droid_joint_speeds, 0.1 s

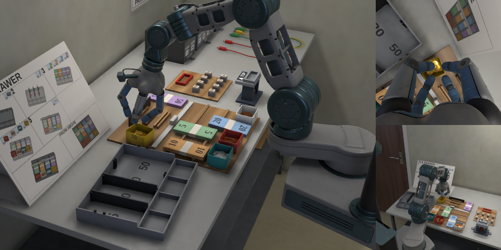R joints -29 21 23 102 -12 42 78, 637 199 94, 19 19 -96, 50 -86 -7, 31, tips 0 -25 157, 25 0 157, 0 25 157, -25 0 157. Torso joints 538. Camera -261 1213 909, 49 -69 -53, -80 -60 4

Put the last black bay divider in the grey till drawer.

[0.38, -0.10, 0.33, -0.53, -0.21, 0.30, -0.78, 0.81, 0.000, 0.000, 0.000, 0.000, 0.000, 0.000, 0.000, 0.000, 0.000, 0.000, 0.000, 0.000, 0.000]
